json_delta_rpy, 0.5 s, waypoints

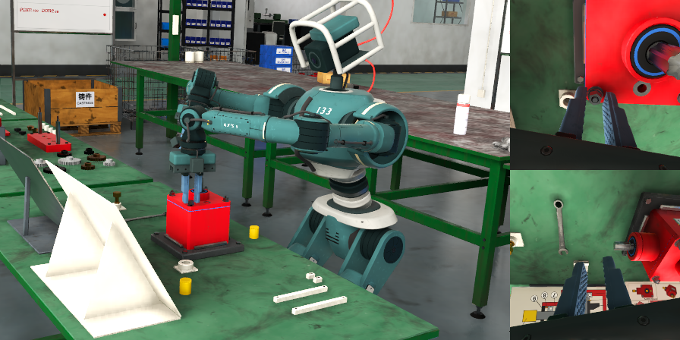R 407 -220 230, 32 12 -94, -32 95 1, 20. L 542 53 157, 1 0 -100, -98 20 -1, 20. Base. Camera 1423 1582 654, -56 -80 -23, -82 56 6

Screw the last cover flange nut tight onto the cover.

{"right": {"position": {"x": 0.2, "y": -0.2, "z": -0.1}, "rotation": {"roll": -0.1, "pitch": 0.0, "yaw": 0.0}}, "left": {"position": {"x": -0.2, "y": 0.5, "z": 1.0}, "rotation": {"roll": 0.0, "pitch": 0.0, "yaw": -0.3}, "grip": 0.00}, "base": {"forward": 0.0, "left": -0.2, "turn_left": 0.0}}
